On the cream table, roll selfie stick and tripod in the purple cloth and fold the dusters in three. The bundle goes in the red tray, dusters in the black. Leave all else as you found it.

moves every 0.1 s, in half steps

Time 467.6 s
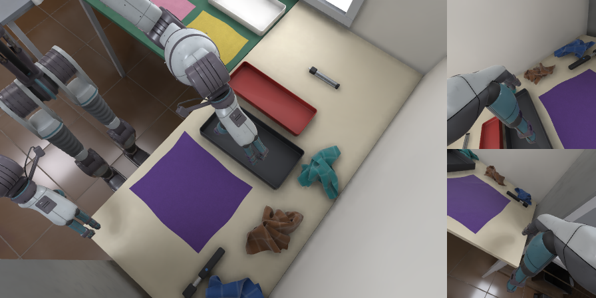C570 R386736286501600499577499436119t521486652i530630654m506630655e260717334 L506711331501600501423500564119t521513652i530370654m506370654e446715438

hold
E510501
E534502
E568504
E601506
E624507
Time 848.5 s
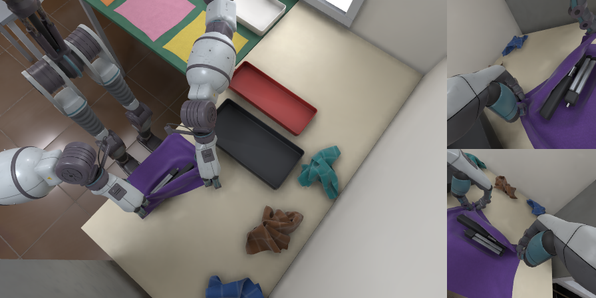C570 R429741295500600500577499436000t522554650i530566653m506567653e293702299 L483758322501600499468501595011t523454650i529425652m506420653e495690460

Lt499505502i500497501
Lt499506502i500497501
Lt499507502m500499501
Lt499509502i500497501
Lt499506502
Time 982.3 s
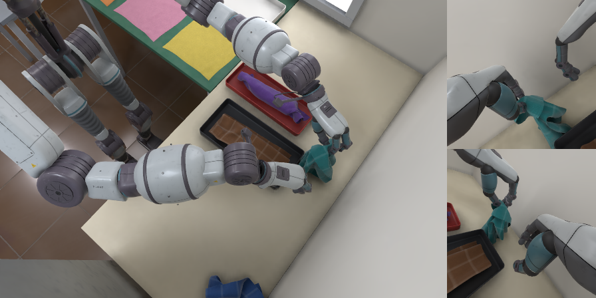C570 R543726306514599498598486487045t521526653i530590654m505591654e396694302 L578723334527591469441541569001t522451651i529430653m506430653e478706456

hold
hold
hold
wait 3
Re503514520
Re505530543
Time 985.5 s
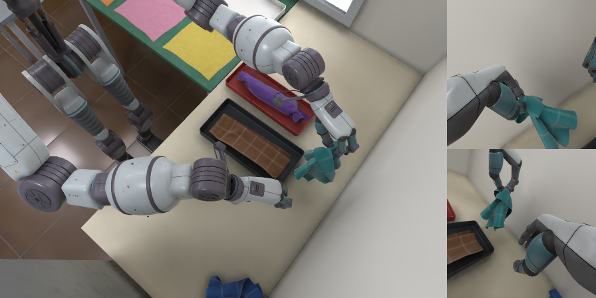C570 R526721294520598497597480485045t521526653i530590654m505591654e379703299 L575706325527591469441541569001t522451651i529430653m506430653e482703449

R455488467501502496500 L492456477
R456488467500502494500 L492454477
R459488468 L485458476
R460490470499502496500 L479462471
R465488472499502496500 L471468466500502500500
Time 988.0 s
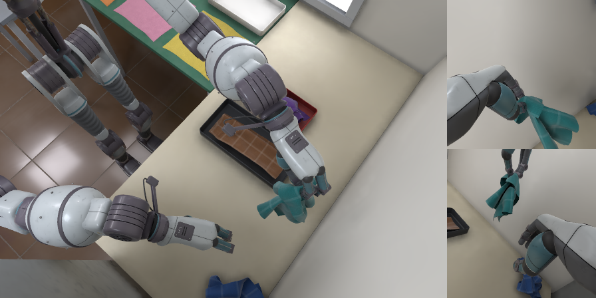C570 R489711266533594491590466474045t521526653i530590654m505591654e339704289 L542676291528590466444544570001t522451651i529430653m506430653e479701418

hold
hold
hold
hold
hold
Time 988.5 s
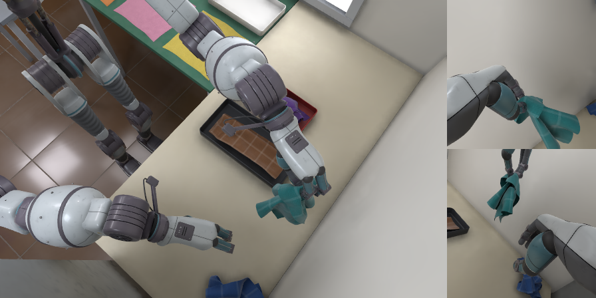C570 R489711266533594491590466474045t521526653i530590654m505591654e339704289 L542676291528590466444544570001t522451651i529430653m506430653e479701418

hold
hold
hold
hold
hold
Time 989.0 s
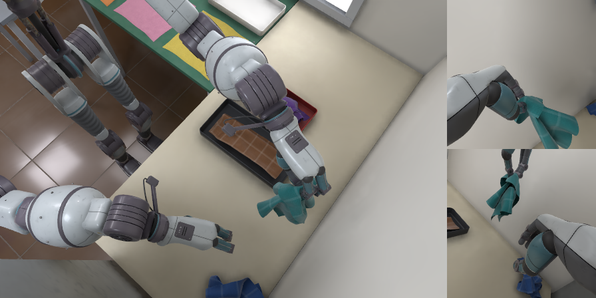C570 R489711266533594491590466474045t521526653i530590654m505591654e339704289 L542676291528590466444544570001t522451651i529430653m506430653e479701418

hold
hold
hold
hold
hold
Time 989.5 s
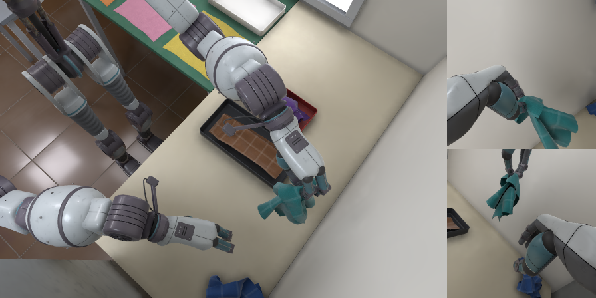C570 R489711266533594491590466474045t521526653i530590654m505591654e339704289 L542676291528590466444544570001t522451651i529430653m506430653e479701418

hold
hold
hold
hold
hold
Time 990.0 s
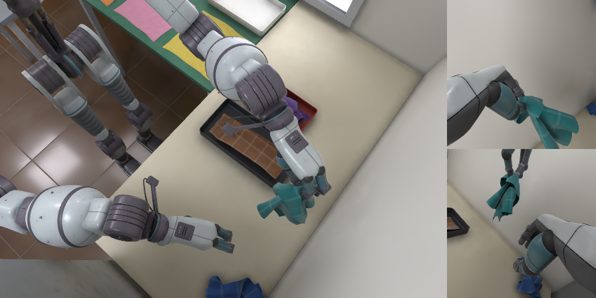C570 R489711266533594491590466474045t521526653i530590654m505591654e339704289 L542676291528590466444544570001t522451651i529430653m506430653e479701418

hold
hold
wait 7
Rm500499500
R500502500502502495500
R503502501507506489500t501501500i500499500 L498498501500498500500
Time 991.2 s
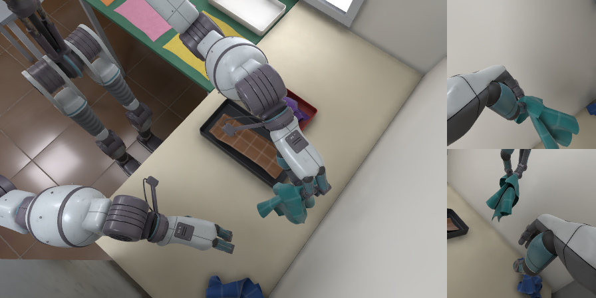C570 R490711266535593491590464473044t521526653i530590654m505590654e339704289 L542676291528590466444544570001t522451651i529430653m506430653e479701418

R503506503509508484500t501503500 L496500501500496500500
R506506504512512479500t501507499i500497499m500499499 L494498502500494500500
R506508504513514476500t500501500i500498500m500498500 L494500502500492500500
R506510506514514474500t500503500i500498500 L494500502500492500500
R506508506512514474500t500499501i500501501m500500501 L494498502500494500500
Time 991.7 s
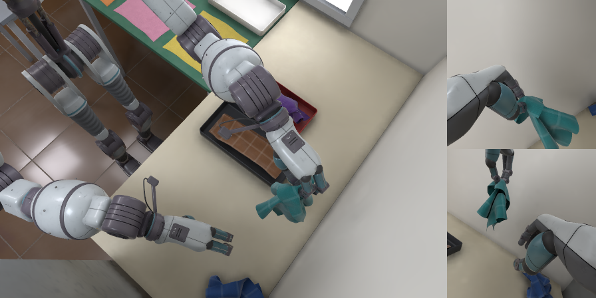C570 R492712267551586497578452460038t522530653i530588654m505589654e336712300 L541676291529590467440544567001t522451651i529430653m506430653e477702417

R506510506513514476500i500498500m500497500 L494498500500494500500
R506508506513514476500t500503500m500498500 L494498502500492500500
R506510506515514476500t500501500i500499500 L494502502500492500500
R506510506515514476500t500502500 L494500502500494500500e497502499
R508510506513514476500t500505499i500497500m500498500 L494500502500494500500
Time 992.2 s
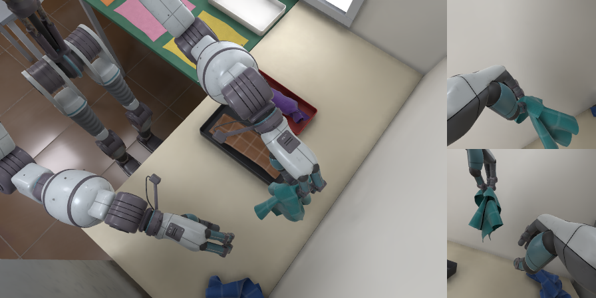C570 R494714269568574501562444445035t522532653i530587655m505587654e336721316 L539676292531590469436544563001t522451651i529430653m506430653e475703416

R508510506513514476500t500501500i500499500m500499500 L495500504502494499500e503498503
R508512506513514476500t500501500i500497500m500497500 L494502502500494500500e506496506
R506510506512514474500t500503500m500499500 L494500502500492500500e506496504
R507510508512514474500t499500500i500499500 L494498502500492500500
R507512508513514476500 L494498500500494500500e502498499
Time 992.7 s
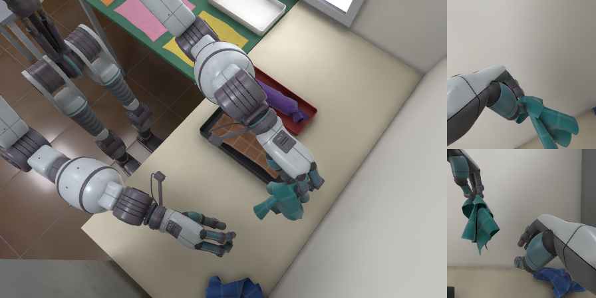C570 R496715270582558500542440432029t521535653i530584654m505584654e340728335 L538676293533590471433544559000t522451651i529430653m506430653e476703416

R509510507515514476500t500503499i500497499m500498499 L494500500500494500500e508496504
R509510507517510477500t500501500i500499500m500499500 L494500502500494500500e506496504
R510510505519506481500t500501500 L495502504500494500500
R511506502521500482500t501507499i500496500m500498500 L494498502500492500500
R513510502524496483500t501514497i500491498m500495499 L494502500500492500500
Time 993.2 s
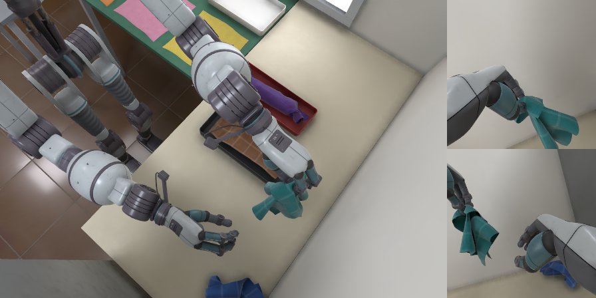C570 R499717272591542504528446421022t522539652i530580654m505582654e345730346 L537676293535590472429544555000t522451651i529431653m506430653e476702416

R513512502526494482500t500498500i500501500m501500500 L494502500502492499500e501500497
R513510502526494484500i500503501m500500501 L494500502502494499500e512492504
R514510504526494484500t499491502m500501501 L496498501500494500500i500509497e517488507
R515508505526494484500 L497500503500492500500e515490505
R512510504526494482500 L494500502500492500500e506496500
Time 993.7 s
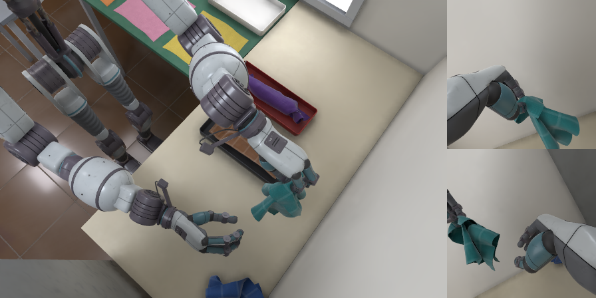C570 R503719273595526517526462411026t521535653i530581655m506582655e344729339 L536676294537590475426544551001t522451651i529431654m506430653e478701417

R512512504526494482500 L494500500500494500500
R513510502526494484500 L494498500500494500500
R515508501526494484500 L494500502500492500500
R514510504526494484500 L494502502500492500500
R514510504526494484500 L494502502501494502500
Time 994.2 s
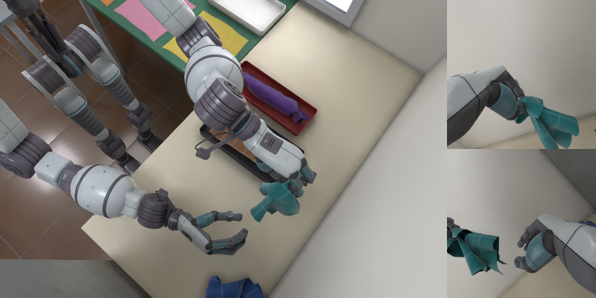C570 R507720275596507526527479406026t521535653i530581655m506581655e342726329 L534676294538590477423544546001t522451651i529431654m506430653e477702415

R515510505526494484500 L494500502500494500500e503496497
R515512505526494482500 L494498502500492500500e513490502
R515510505524494483500 L494500502500492500500e517486505
R514512504524494485500 L494500502500492500500i500509497e516488503
R511508502521494488500
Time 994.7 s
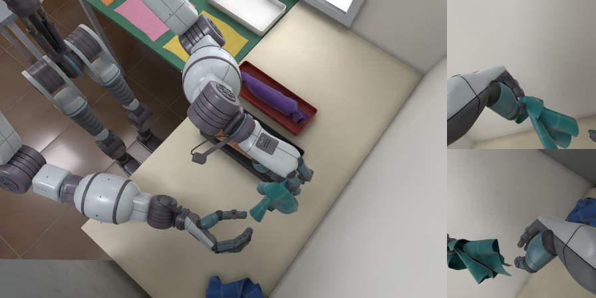C570 R510722276595489530530494405026t521535653i530581655m506581655e343721316 L533676295539589479421545541001t522451651i529431654m506430653e479699415

R508508504516496492500 L496502501503496501500
R505502502507498495500 Lm500504499
hold
hold
Lt502487496i500509497
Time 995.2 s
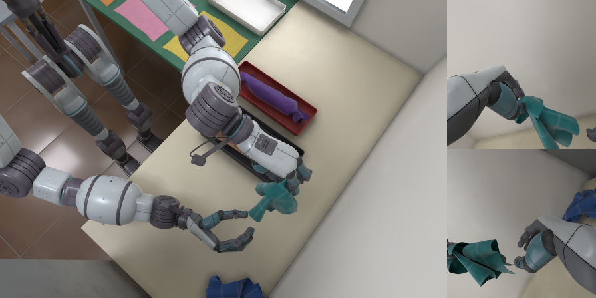C570 R511723277594483531531500405026t521535653i530581655m506581655e344719313 L532676295539590481420544540000t522452651i530431654m506430653e479699414

hold
hold
Lt501486495i499510496
L502498499
hold
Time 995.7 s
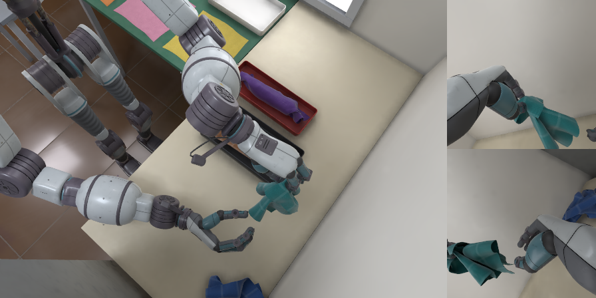C570 R511722277594483531531500405026t521535653i530581655m506581655e344720313 L533676295539590481420544540000t522451652i529431654m506430653e479699414

Lm500504498
hold
hold
hold
hold
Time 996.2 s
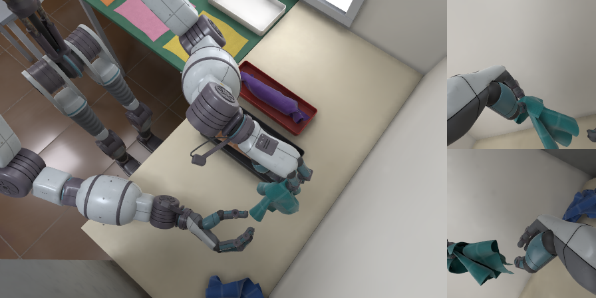C570 R511722277594483531531500405026t521535653i530581655m506581655e344720313 L533676295539590481420544540000t522451652i529431654m506430653e479699414

hold
hold
hold
hold
hold
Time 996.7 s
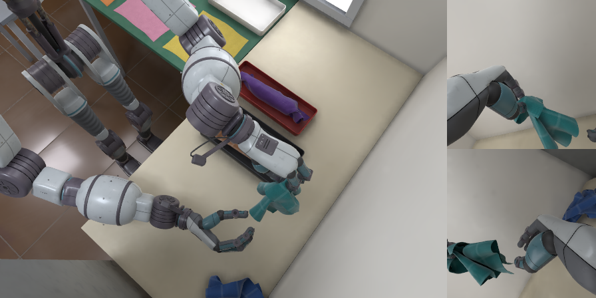C570 R511722277594483531531500405026t521535653i530581655m506581655e344720313 L533676295539590481420544540000t522451652i529431654m506430653e479699414

hold
hold
hold
hold
hold
hold
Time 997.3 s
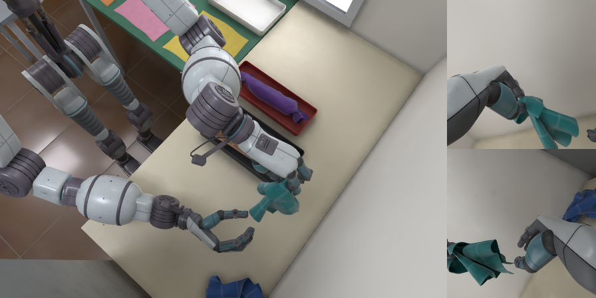C570 R511722277594483531531500405026t521535653i530581655m506581655e344720313 L533676295539590481420544540000t522451652i529431654m506430653e479699414

R508498504
R515494507
R527490512
R533490516
R535490515
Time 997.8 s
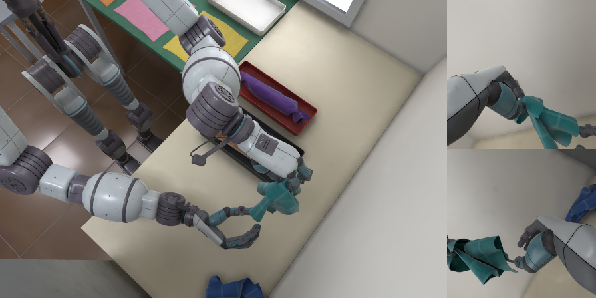C570 R516721279593483531531500405026t521535653i530581655m506581655e349720315 L533676295539590481420544540000t522451652i529431654m506430653e479699414

R533490516
R531492510
R529494511
R526496508
R525496510
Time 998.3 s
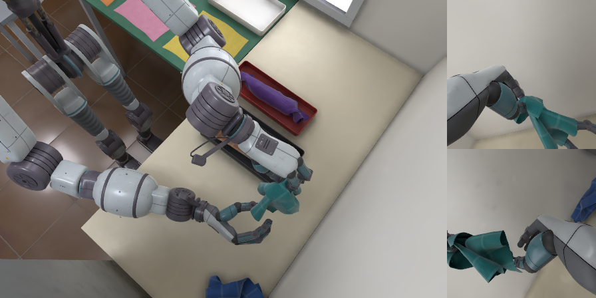C570 R524719282593483531531500405026t521535653i530581655m506581655e356720318 L533676295539590481420544540000t522451652i529431654m506430653e479699414

R527496510
R526496508
R521496505
R515496505
R508500504
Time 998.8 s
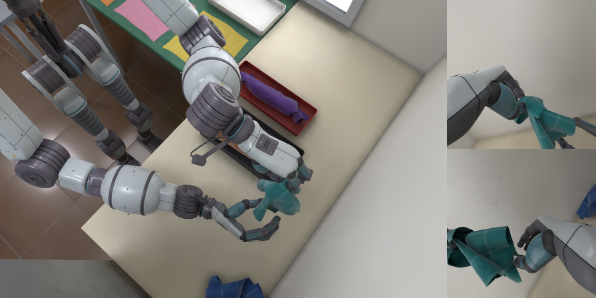C570 R529718284593483531531500405026t521535653i530581655m506581655e361720320 L533676295539590481420544540000t522451652i529431654m506430653e479699414

hold
hold
hold
hold
hold
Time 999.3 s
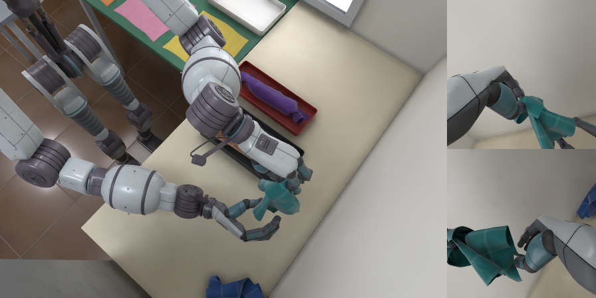C570 R530718284594483531531500405026t521535653i530581655m506581655e362720320 L533676295539590481420544540000t522451652i529431654m506430653e479699414

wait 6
Rt500501500i500499500m500499500
hold
Rt500502500i500499500m500499500
R499500503i500499500
Rt500506499i500496499m500498499
R499500504t500502500i500497500m500497500
R499498504t500501500i500499500m500499500
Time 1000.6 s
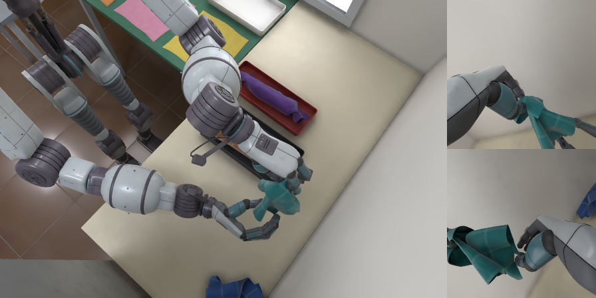C570 R529718284594483531531500405018t521539653i530577654m506579654e362720321 L533676295539590481420544540000t522451652i529431654m506430653e479699414

R499500504t501505498i500497499m500498499
R499500504t500501500i500498500m500498500
R499500504t500503500i500496500m500496500
R499498504t499501501
R499498504t500502500i500496500m500495500
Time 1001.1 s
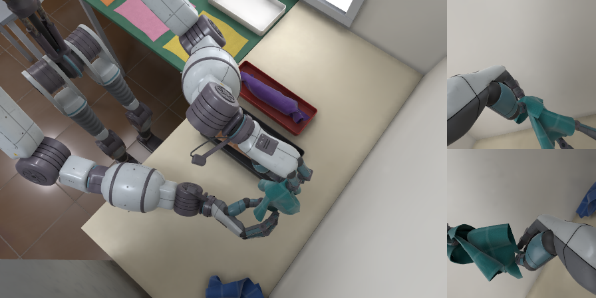C570 R529718285594483531531500405012t522542653i530573654m506575654e361721322 L533676295539590481420544540000t522451652i529431654m506430653e479699414

Rt500503500i500496500m500496500
R499500503t500503500i500496500m500496500
Rt500503500i500496500m500495500
Rt500503500i500496500
R501500502t500503500i500496500m500495500
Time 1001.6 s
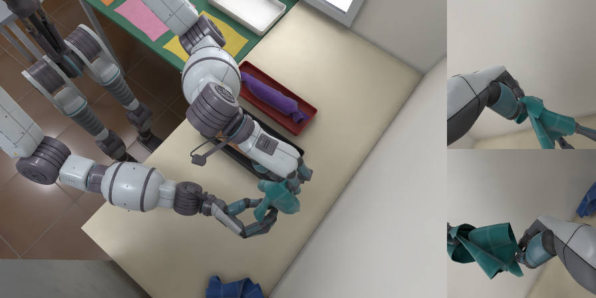C570 R529718286594483531531500405001t522546653i530568655m506568654e361721323 L533676295539590481420544540000t522451652i529431654m506430653e479699414

Rt500503500i500495500m500495500
Rt500504500i500495500m500495500
Ri500494499m500495500
Rt500506500
Rt500507498i499494498m500498499
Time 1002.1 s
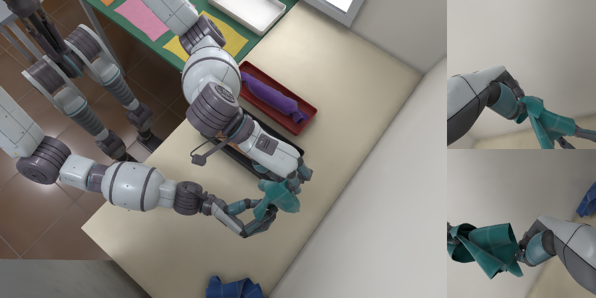C570 R529718286594483531531500405000t521546654i530565656m506562655e361721323 L533676295539590481420544540000t522451652i529431654m506430653e479699414

Rt501515496i499488496m500496498
Rt502522492i499484494m501493496
Rt503523491i499483493m501492496
Rt503522492
Rt503522492i498485494
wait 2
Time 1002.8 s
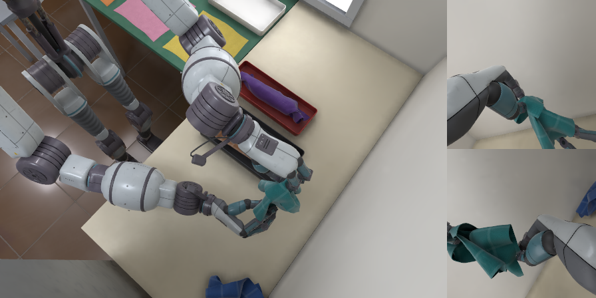C570 R529718286594483531531500405000t520548654i529563655m506561655e361721323 L533676295539590481420544540000t522451652i529431654m506430653e479699414

hold
R493500498496502501500 L498504501498502501500
R485500495491504505500 L497508503498506501500
R476502493482506509500 L495514504500510500500
R471502491476508511500 L493516505499512498500
R469500490474510511500 L493520505500512500500
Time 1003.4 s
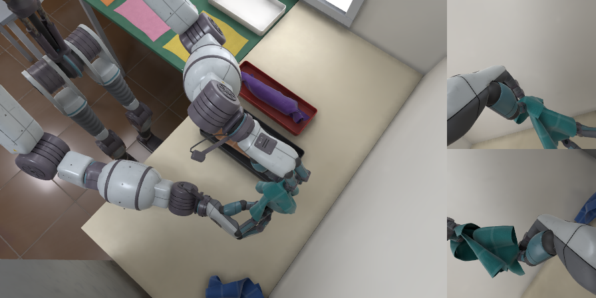C570 R526718285595489529529492404000t520548654i529563655m506561655e358724328 L532678295538590479422544544000t522451652i529431654m506430653e479700418

R469504490475510513500 L493520505500512500500
R469502490474510511500 L493518505500512500500
R468502488474510511500 L493520505500514500500
R468504488476510511500 L494520502500514500500
R469500490476510511500 L495520504498512501500
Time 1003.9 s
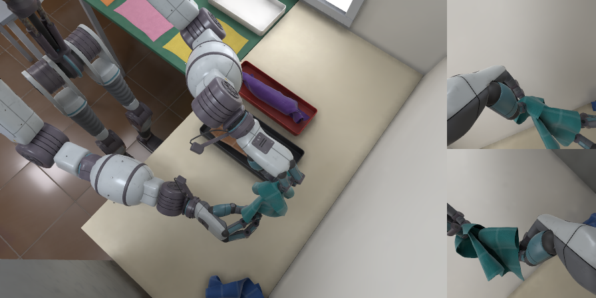C570 R517720281598507520521472406000t519548654i529562655m506561655e354728338 L530683296536590474428544553000t522451652i529431654m506430653e479702425

R469502492475508513500 L493520505498512501500
R470502494476506515500 L493524505500512500500
R471502497476504517500 L492522503500512500500
R471500497476502517500 L492522503500512500500e506500530
R470500498474500518500 L491524505500512500500
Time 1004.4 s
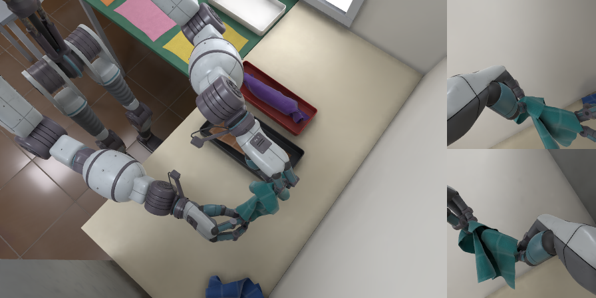C570 R509721279597523512521456413000t519548654i529562655m506561655e350730346 L528689297533590470434544560000t522451652i529431654m506430653e480704431

R470500498475500519500 L491522505500512500500
R470504500477500519500 L491524503500512500500
R473502501477502519500 L492522503498512501500
R472500499477500519500 L492522503498512501500
R473500501477500519500 L493522505501512502500
